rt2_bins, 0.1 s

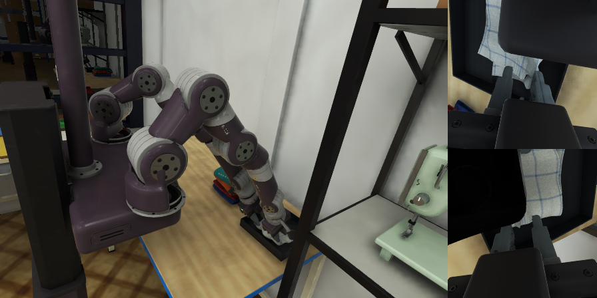R 529 -204 53, 47 7 -88, 88 6 47, 28. L 521 -104 55, 48 -14 -86, -88 -5 -48, 28. Base. Camera -124 -659 711, 55 72 -41, 82 -56 11

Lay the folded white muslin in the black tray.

0 124 128 134 128 132 128 180 125 128 134 128 132 128 179 128 128 128
